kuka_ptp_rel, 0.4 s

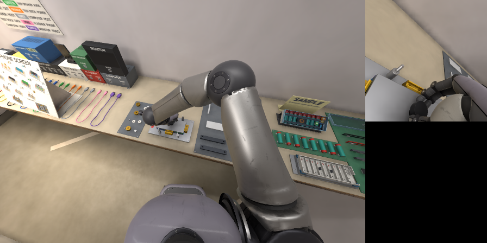R joints 120 -12 47 98 90 67 -41, 454 77 54, 0 0 -100, 80 -59 0, 19, tips 14 22 105, 20 54 106, 6 55 105, -8 36 47. Torso joints 763. Base. Head 2 58. Camera 120 3 598, 53 2 -85, 4 -100 0

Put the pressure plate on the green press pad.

GRIP(34.2)
SET_thumb({thumb_x 0.0, thumb_y -10.8, thumb_z 0.4})
SET_index({index_x 0.1, index_y 11.0, index_z 0.2})
SET_middle({middle_x 0.0, middle_y 10.9, middle_z 0.3})
SET_ring({ring_x 0.0, ring_y -1.0, ring_z 2.1})
